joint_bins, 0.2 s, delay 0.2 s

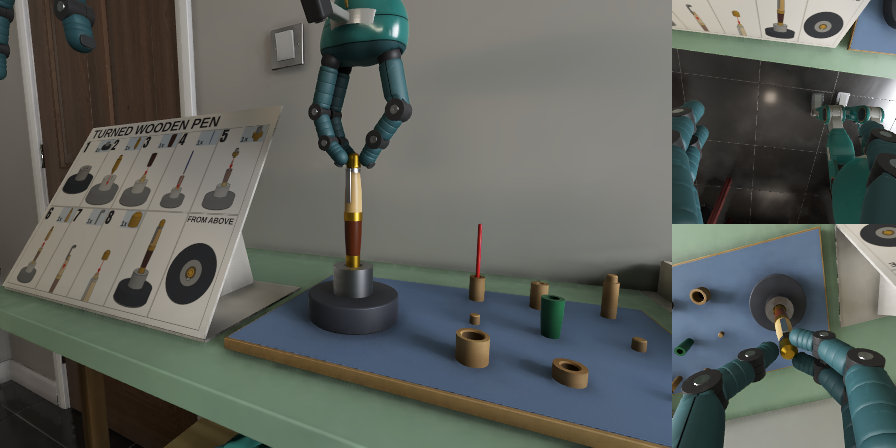R joints 148 22 -95 65 121 -81 -6, 509 142 975, 7 7 -99, 22 97 9, 9, tips 0 -13 145, 12 13 146, -12 14 147. L joints 136 113 -71 116 -60 114 -50, 351 390 1057, 0 0 -100, 0 -100 0, 126, tips 0 75 145, 12 -74 147, -12 -74 147. Torso joints 357. Head 22 7. Camera 177 34 940, 92 37 -12, 37 -93 0

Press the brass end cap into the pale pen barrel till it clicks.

122 121 121 122 132 130 124 86 128 126 128 128 130 128 128 128 128 128 128 128 129 128 128 129 255 128 128 128 128 128 128 128 128 128 129 128 128
